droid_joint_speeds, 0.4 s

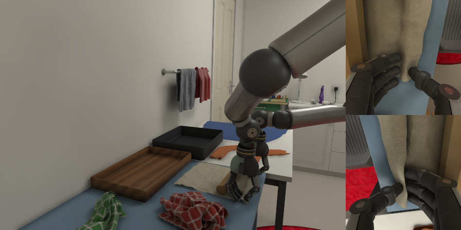R joints -8 3 -23 96 18 -86 8, 394 -123 16, 3 0 -100, 100 -5 3, 3, tips 0 -9 142, 23 11 145, 0 11 145, -23 13 145. L joints 53 22 -97 86 -63 -34 145, 408 80 18, 3 0 -100, -100 6 -3, 11, tips 0 17 145, 23 -11 147, 0 -12 147, -23 -13 147. Torso joints 902. Camera 283 869 448, 43 -88 -19, -90 -44 0

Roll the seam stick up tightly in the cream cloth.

[0.03, -0.01, 0.01, -0.03, -0.01, 0.00, -0.01, 1.00, 0.000, 0.008, -0.002, 0.000, -0.006, 0.000, 0.000, -0.004, 0.000, 0.000, -0.007, 0.000, 0.01, -0.01, 0.01, -0.04, 0.00, 0.02, -0.03, 1.00, 0.000, -0.012, -0.001, 0.000, 0.013, 0.000, 0.000, 0.013, 0.000, 0.000, 0.016, 0.001, 0.000]
